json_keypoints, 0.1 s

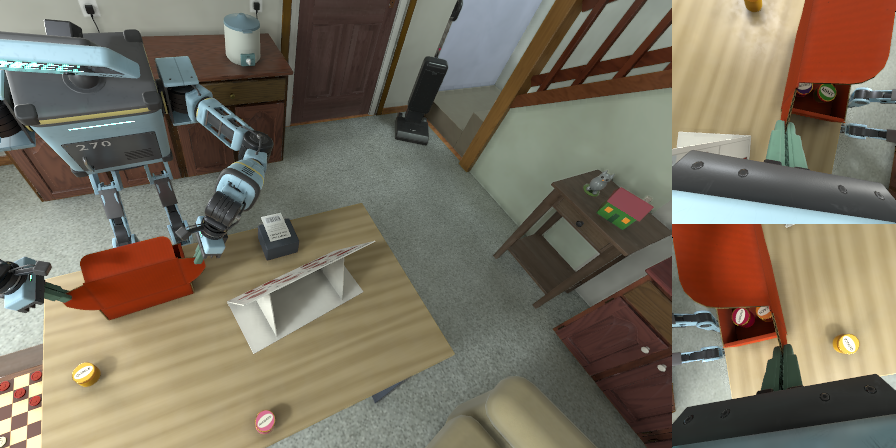R 606 -177 192, 1 42 -91, 100 -3 0, 2. L 612 142 192, -1 -42 -91, -100 2 0, 2. Base. Camera 1194 123 1075, -49 40 -78, 45 88 17
{"right": {"points": [604.2, -227.3, 301.5, 594.8, -176.8, 192.5, 616.7, -177.4, 192.5]}, "left": {"points": [613.4, 192.5, 301.3, 601.1, 142.7, 192.3, 622.9, 142.2, 192.2]}, "base": [0.0, 0.0, 0.000]}

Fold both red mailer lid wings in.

{"right": {"points": [592.9, -225.0, 301.8, 589.6, -174.5, 192.6, 609.4, -177.3, 192.5]}, "left": {"points": [602.1, 192.7, 301.3, 596.5, 141.9, 192.3, 616.5, 143.7, 192.2]}, "base": [-0.1, 0.2, 0.000]}
